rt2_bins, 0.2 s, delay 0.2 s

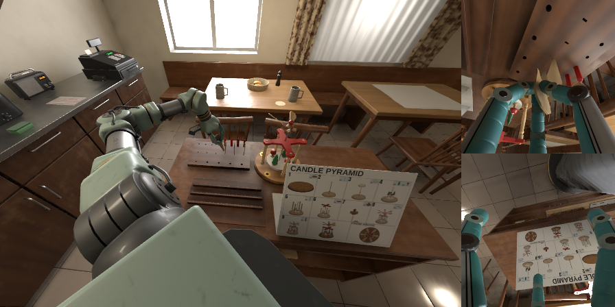R 402 -204 391, 0 0 -100, 0 100 0, 142, tips 0 -82 147, 71 41 147, -71 41 147. L 438 551 166, 28 -17 -94, -15 96 -22, 0, tips 0 10 146, 6 -5 146, -6 -5 145. Base. Head 48 44. Camera 80 62 668, 48 53 -70, 74 -67 0

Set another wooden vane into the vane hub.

0 128 128 128 128 128 128 0 128 128 128 128 128 128 128 128 128 131 121 131 131 110 106 255 128 128 128 128 128 128 128 128 128 128 128 128 128 128
